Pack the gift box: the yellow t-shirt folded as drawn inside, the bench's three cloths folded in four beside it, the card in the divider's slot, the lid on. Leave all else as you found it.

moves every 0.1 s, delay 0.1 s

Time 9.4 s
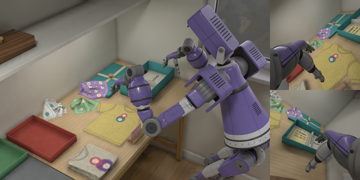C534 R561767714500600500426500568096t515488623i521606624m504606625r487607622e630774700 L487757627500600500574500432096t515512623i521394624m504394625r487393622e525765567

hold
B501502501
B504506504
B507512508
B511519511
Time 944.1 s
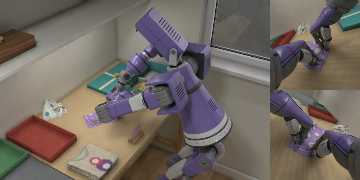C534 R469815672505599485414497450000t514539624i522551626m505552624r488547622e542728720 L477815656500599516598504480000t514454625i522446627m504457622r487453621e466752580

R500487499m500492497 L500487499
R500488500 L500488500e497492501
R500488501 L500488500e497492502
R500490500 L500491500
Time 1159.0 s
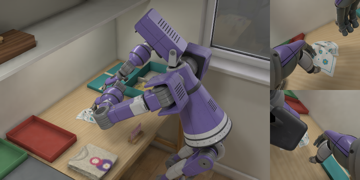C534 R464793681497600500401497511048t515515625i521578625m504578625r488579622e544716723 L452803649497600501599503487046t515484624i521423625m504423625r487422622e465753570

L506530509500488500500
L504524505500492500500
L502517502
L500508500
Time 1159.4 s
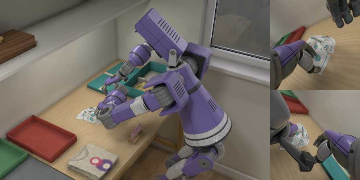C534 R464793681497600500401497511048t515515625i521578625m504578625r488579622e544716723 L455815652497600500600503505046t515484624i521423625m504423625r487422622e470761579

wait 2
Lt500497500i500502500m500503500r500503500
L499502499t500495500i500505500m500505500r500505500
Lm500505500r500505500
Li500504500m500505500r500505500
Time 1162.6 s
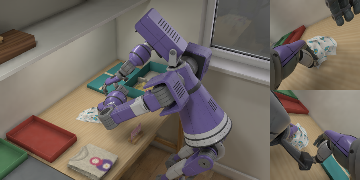C534 R464793681497600500401496511048t515515625i521578625m504578625r488579622e544716723 L454816652497600500600503505000t516463625i522451625m503455625r487453622e470761579

L499502500
hold
L498502499
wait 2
L499502499
L498502499
hold
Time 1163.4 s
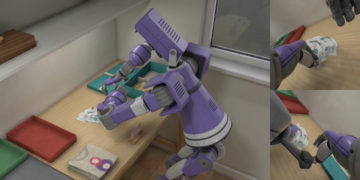C534 R464793681496600500401496511048t515515625i521578625m504578625r488579622e544716723 L454816652497600500600503505000t516463625i522451625m503455625r487453622e470761579

hold
L498502499
hold
hold
hold
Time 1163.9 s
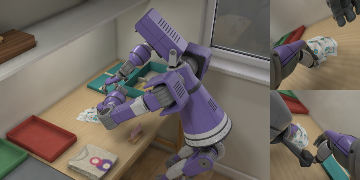C534 R464793681496600500401496511048t515515625i521578625m504578625r488579622e544716723 L453816652497600500600503505000t516463625i522451625m503455625r487453622e470761579

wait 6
L499499497499504500500
L499496493499507500500
L499492489500511500500
L499489487500513500500e491487475
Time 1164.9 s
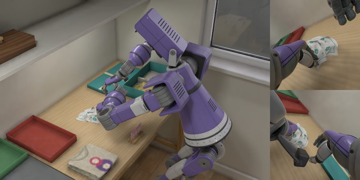C534 R464793681497600500401497511048t515515625i521578625m504578625r488579622e544716723 L453815651497600500600503499000t516463625i522451625m503455625r487453622e469760577

L498489486500515500500e491485473
L497490485500516500500e493486471
L497491484500516500500e495487469
L497491484500516500500e496486469
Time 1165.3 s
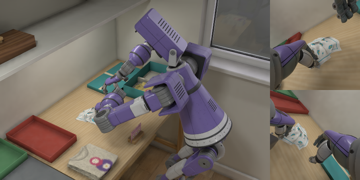C534 R464793681497600500401497511048t515515625i521578625m504578625r488579622e544716723 L452811645496600501597504477000t516463625i522451625m503455625r487453622e466755566

L496492484500516500500
L495493484500516499500
L494495484500515499500
L492497484500515500500
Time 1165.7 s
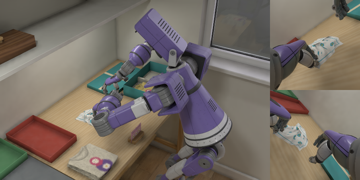C534 R464793681496600500401496511048t515515625i521578625m504578625r488579622e544716723 L451808638497600501589503455000t516463625i522451625m503455625r487453622e465749553

L491499484501516500500
L490500484500516500500
L489501483500516500500
L489501483500516499500
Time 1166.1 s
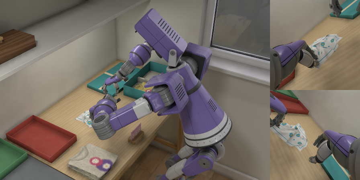C534 R464793681496600500401496511048t515515625i521578625m504578625r488579622e544716723 L447807632497600502577504436000t515463625i522451625m503455625r487453622e467744541

L490501484500515499500
L491502486500513500500e503486486
L493503489500510500500
L494502492500507500500
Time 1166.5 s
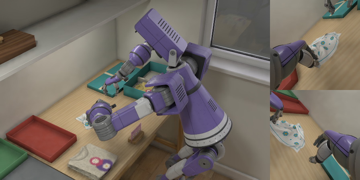C534 R464793681497600500401496511048t515515625i521578625m504578625r488579622e544716723 L443808625498600502562503422000t515463625i522451625m503455625r487453622e469739534

L497501495500504500500
hold
hold
hold
R497503495500498500500
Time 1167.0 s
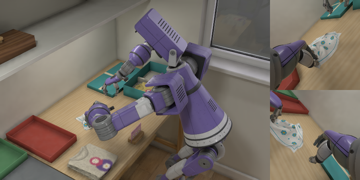C534 R464793681497600500401497511048t515515625i521578625m504578625r488579622e544716723 L442808623498600503558503419000t515463625i522451625m503455625r487453622e470737532

R493507489500496500500
R488512483500493500500
R485516479500491500500e479506487
R485518478500490500500
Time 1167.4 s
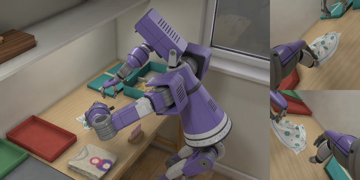C534 R461797676497600500400497503048t515515625i521578625m504578625r488579622e540718721 L442808623498600503558503419000t515463625i522451625m503455625r487453622e470737532

R486520478500489500500
R487522479500490501500
R487524480500490501500
R489526484500491500500
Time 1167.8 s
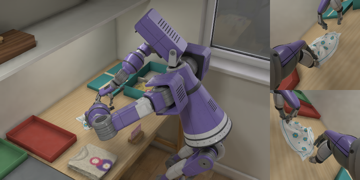C534 R455806667497600500401497489048t515515625i521578625m504578625r488579622e532722715 L442808623498600502558503419000t515463625i522451625m503455625r487453622e469737532

R492527488500492500500
R496522494
R499516498
R500508500
